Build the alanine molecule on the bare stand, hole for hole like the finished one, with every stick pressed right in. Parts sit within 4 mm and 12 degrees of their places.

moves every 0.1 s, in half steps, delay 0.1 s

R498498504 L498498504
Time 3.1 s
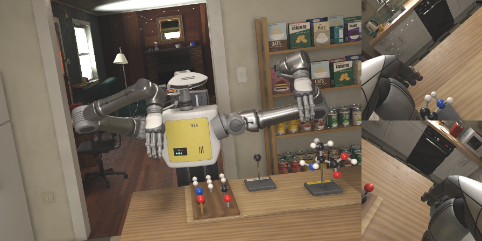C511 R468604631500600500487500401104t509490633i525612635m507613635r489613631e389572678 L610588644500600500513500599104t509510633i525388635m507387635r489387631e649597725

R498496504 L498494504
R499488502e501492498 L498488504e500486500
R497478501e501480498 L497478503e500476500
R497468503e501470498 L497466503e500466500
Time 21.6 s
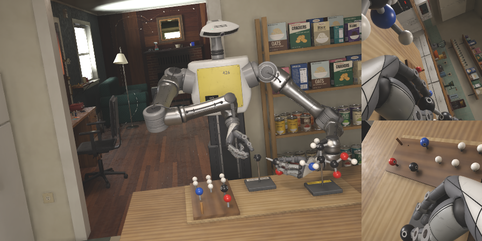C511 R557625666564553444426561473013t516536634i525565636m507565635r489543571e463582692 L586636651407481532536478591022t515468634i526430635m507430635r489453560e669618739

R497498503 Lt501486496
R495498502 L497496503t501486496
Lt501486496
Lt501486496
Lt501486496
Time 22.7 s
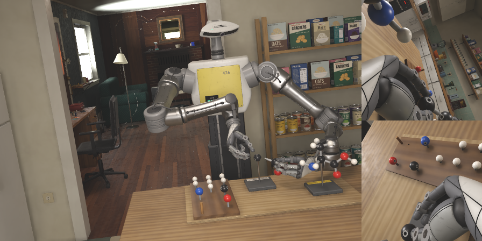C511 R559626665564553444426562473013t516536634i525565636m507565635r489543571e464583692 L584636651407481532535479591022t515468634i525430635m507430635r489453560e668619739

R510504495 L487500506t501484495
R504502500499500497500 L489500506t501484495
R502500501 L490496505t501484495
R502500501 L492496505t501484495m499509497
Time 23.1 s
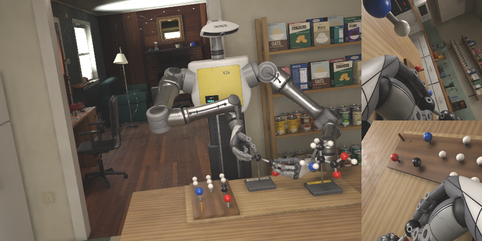C511 R561628664564552444426562473013t516536634i525565636m507565635r489543571e466584691 L582637652407482531535480592022t515468634i525430635m507430635r489453560e667620739

R502500501 L492496505t501484495
R503500499 L493496506t501484495
R504500500 L493496506t501484495
R507500498500500500500 L493494506t501484495
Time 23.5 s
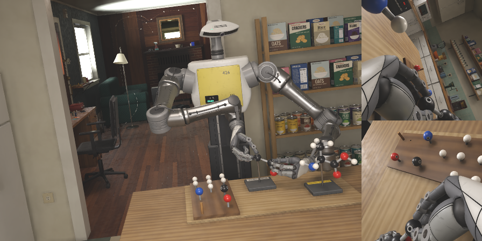C511 R562628663565552444426562473013t516536634i525565636m507566635r489543571e466584692 L581637652407482531535479592022t516468634i525430635m506430635r489453560e667620740

L491494507t500484496
R504498500 L489494506t500484496
Rm501497499 Lt500484496
Rm501496499 Lt500484495
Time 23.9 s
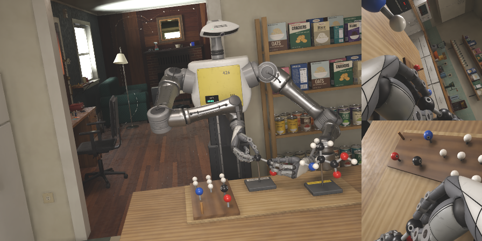C511 R562628663564553444426562473015t516536634i525565636m507568636r489543571e467584691 L580636653407482531534479592022t516468634i525430635m506430635r489453560e668620740

Lt500484495
Rt500501500m500495498 Lt500484495
Rm500494498 L492494505498500499500t501476492i499512497m500513495
R504500500m499493498 Lt502470488i498515495m500515493
R506500500m499493497 L490492509498500499500t502470488m500516493
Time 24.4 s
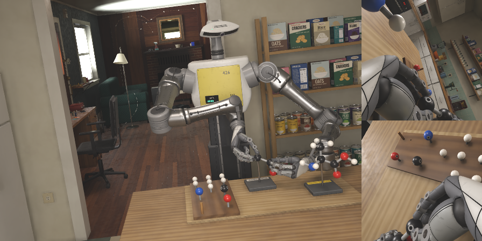C511 R562628663564553444426562473015t516535634i526565635m507568636r489543571e467584691 L580636653407482531534480592022t516468634i525430635m506430635r489453560e668620740

R507500498i500501500m499493497 L488492510t502470488i498515495
R510502497m500492497 L485492511t501470488
R511502498 L484492513t501470488
R512502496t500502500m500491497 L482492514t501471489
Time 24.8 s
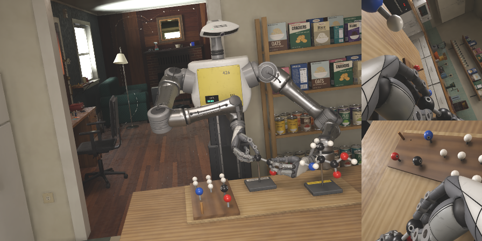C511 R562628663564553444426562473015t516535634i526565635m507568636r489543571e468584691 L580636653406483530533480592021t516467634i526430635m506430635r489453560e668619740

R515502495 L480492514t503470488
Rm500490497 L480492514t503470488
Rt501503499 Lt503470488
R510502497m500489496 L486492510t503470488
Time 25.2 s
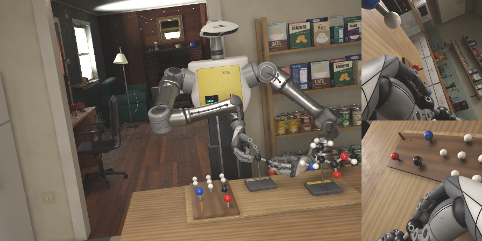C511 R563628663564553444426561474016t516535635i526565635m507568636r489543571e468584691 L579636654406483530533480592021t516467634i526430635m506430635r489453560e668619741

R504500500t501504499 L488494508t503470488
R499498504m499488496 L492496505t503470488
R491494507 L496496505t503470488
R490492509i500501501m499488495 L497496503t503470488
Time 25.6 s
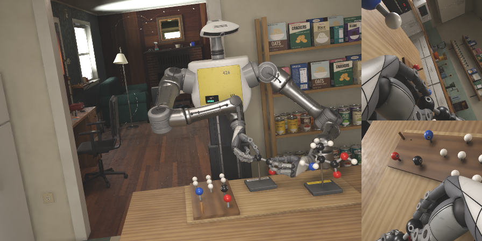C511 R563628663564553444426562473016t516535635i526565635m507567636r489543571e468584691 L580636654406483530533480592020t516467634i526430635m506430635r489453560e668620741

Rt501504499 Lt503470488
Rt500501500i500499500 Lt503469488
Rt500498500m500506502 Lt503470488
Rm501509504 Lt503470488
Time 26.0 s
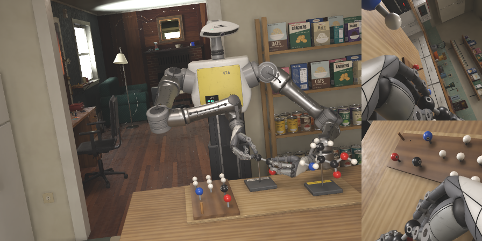C511 R562628664565552444426562473007t517538634i526566636m506556631r489543571e466584691 L580636654406483531534480592020t516467634i526430635m506430635r489453560e668620741

L498498510500496500500t503472489i497513496m500515494
R496498505m500505503 L504498519500488500500t503474490m500514495
R498498510m500502501 L509496531500478500500t502475491i498512496m500513495
R503496520 L515496544498470499500t502477492i498512497
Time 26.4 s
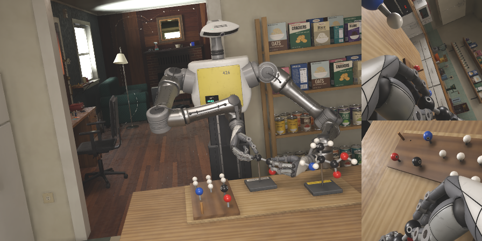C511 R562628664565552444426562473013t516536634i526565636m507565635r489543571e466584691 L580636655405483527530480593021t516466634i526430635m506430635r489453560e669620744

R507494526 L517496551498464499500t502479492
R507496526e513492494 L515498551500466500500t501481493
R506498519e512484492 L512498541499472502500t501482494i498515496
R502498511e510478491 L505498526499482502500t501482494
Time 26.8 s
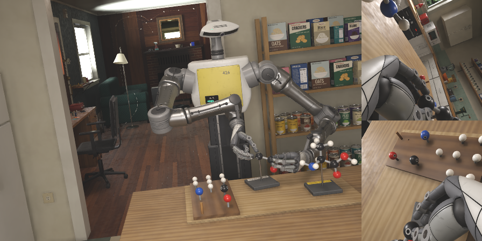C511 R563627668565552444426562473013t516536634i526565636m507565636r489543571e468584691 L583636662401484503507480598020t516464633i526428636m506428636r489453560e673619761

R500498506e505484493 L498498512500494500500t501482494i498514496
L496498500500506500500t501481494
L493498495500510500500t501481494
L493496497500508500500t501481493i497512496
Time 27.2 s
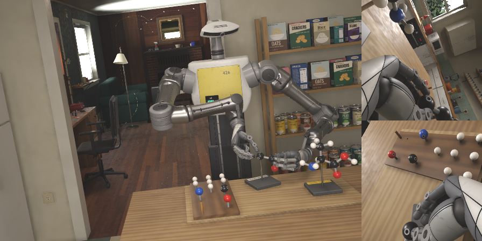C511 R563627669565552444426562473013t516536634i526565636m507565636r489543571e470581690 L584636664401483497500480598020t516465634i527429636m506429635r489453560e673619766

L494496500500506500500t502479493m500512495
Lt502479493
Lt502479493
Lt502479493
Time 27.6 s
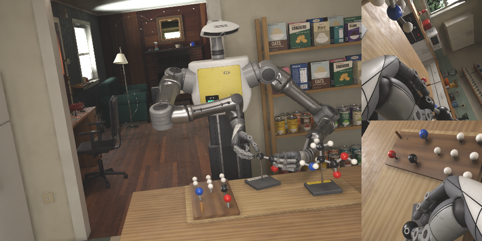C511 R564627669565552444426562473013t516536634i526565636m507565636r489543571e470580690 L584636663401483501504480598021t516467634i526430635m506430635r489453560e673619763

Lt502479493
L497498503t502479493
Lt502479493
Lt502479493
Lt502479493
R496496505t499497501i500503500m500503500 Lt501487496i499506498m500507497
R488492510t499493501i500507500m500506500 Lt500498500i500501500m500501500
R479490516501502498500t498490500i500510500m500509500 Lt500501500i500499500m500499500
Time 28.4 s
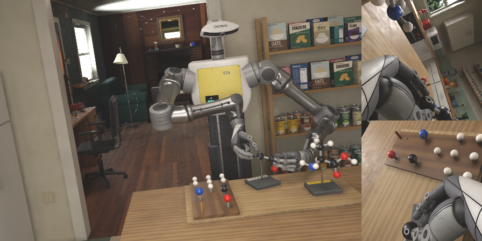C511 R563627669565552444426562473014t516536634i526566636m507566636r489543571e469580690 L584636663401483501504480598021t516467634i526430635m506430635r489453560e673619763

R474490518501506492500t498489500i500511500m500511500
R475496516502510484500t498489500i500511500m500511500 Lt500501500i500499500m500499500
R478504513504516478500t498489500i500511500m500511500 Lm500499500
R486510510506518474500t498489500i500511500m500511500 L502498501t499504500i500496500m500496500
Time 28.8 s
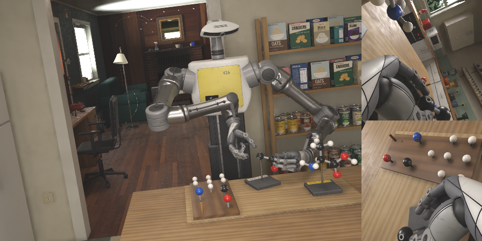C511 R559626672565549442429566476038t514524634i526578636m507578636r489543571e464582691 L584636663401483501504480598025t515469634i526428635m506428635r489453560e673619763

R489510506504518474500 L511498498t498509500i499491500m500492500r500502504
R489508506504514478500 L520496497500502500500t498511500i499489500m500490500r500503507
R493506508503510482500 L529486496502504501500t499508500i500494500m500494500r500502508
R496504505502508488500 L529472496507510503500t499503500i500499500r500501506
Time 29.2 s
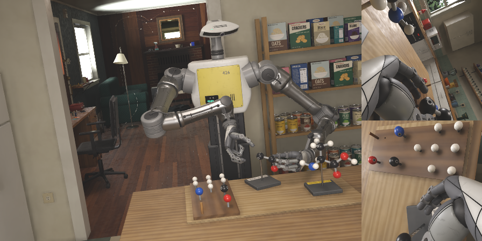C511 R556628673566540436440579487060t512513635i526589636m507589636r489543571e459590696 L586636662401483502505480598040t514476634i525420635m506421636r489455564e673619764

L517454496515518506500r500500504
R497498501 L504440495519526507500i500501500m500501500
L498436495521530506500r500500502e527458446
L494436493523530502500e522456442
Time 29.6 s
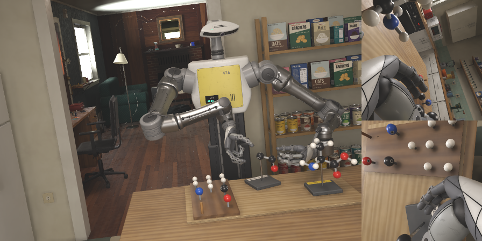C511 R556628673565537434444582490060t512513635i526589636m507589636r489543571e457592697 L590627662403479511517471594045t514480634i525419635m506418636r489456570e679611758

L491438495522530500500e522448438
L490438494522530498500
L486442492523530496500
L481446488523530491500
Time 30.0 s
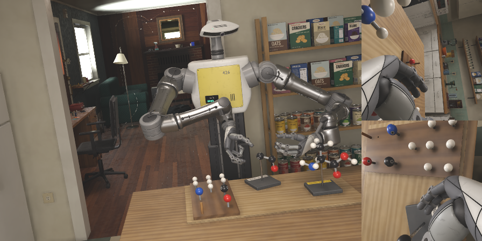C511 R556628673565537434443582490060t512513634i526589636m507589636r489543571e457592697 L589614661408475528537456582045t514480634i525419635m506419635r489456571e684600745

L478452485520528486500
L476456480519528484500
L473462477519526484500
L467466475518526481500
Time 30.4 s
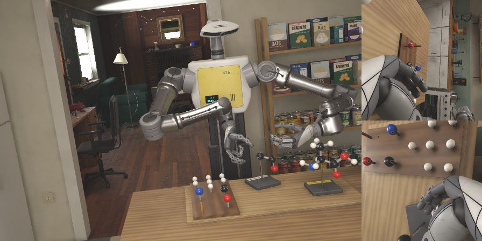C511 R556628673565537434443582490060t512513634i526589636m507589636r489543571e457592697 L585604658413476543548441564045t514480634i525419635m506419635r489456571e685589730

L462470471517524477500
L457476466516522474500
L454484463515520472500
L452490462512520468500
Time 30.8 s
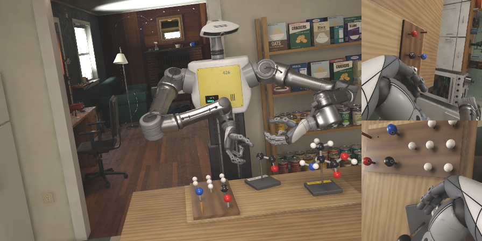C511 R556628673565537434443582490060t512513635i526589636m507589636r489543571e457592697 L578599651419482556548425546045t514480634i525419635m506419635r489456571e678582712

L450494462510518468500
L452498464508516467500
L453502465507512466500
L456506468505510464500
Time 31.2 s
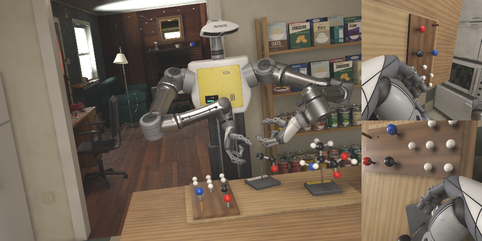C511 R556628673565537434443582490060t512513635i526589636m507589636r489543571e458592697 L569599643424495565535412533045t514480634i525419635m506419635r489456571e666577694

L458508469504510463500
L459512472501508464500
L461514472497506463500
L462516475495504462500
